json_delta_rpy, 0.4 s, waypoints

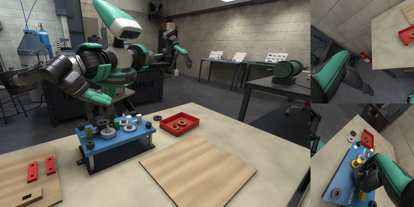R 337 -420 120, 0 0 -100, 50 86 0, 27, tips 16 18 125, 14 76 125, 6 45 62, -10 43 56, -22 42 51. L 379 228 252, 1 0 -100, -100 0 -1, 96, tips 15 12 123, 21 -106 124, 4 -106 125, -13 -107 122, -28 -104 102. Base. Camera 728 -752 383, -44 82 -36, 87 49 3

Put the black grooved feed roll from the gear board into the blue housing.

{"right": {"position": {"x": -0.2, "y": 0.0, "z": -4.5}, "grip": 0.13, "thumb": {"thumb_x": 0.1, "thumb_y": 18.0, "thumb_z": -4.0}, "index": {"index_x": 2.7, "index_y": -17.3, "index_z": -3.1}, "middle": {"middle_x": 0.0, "middle_y": -0.5, "middle_z": 0.3}, "ring": {"ring_x": -0.1, "ring_y": 0.3, "ring_z": -0.3}, "little": {"little_x": 0.6, "little_y": -0.7, "little_z": 0.2}}, "left": {"position": {"x": 0.1, "y": 0.2, "z": -0.1}}, "base": {"forward": -0.1, "left": 0.0, "turn_left": 0.0}}
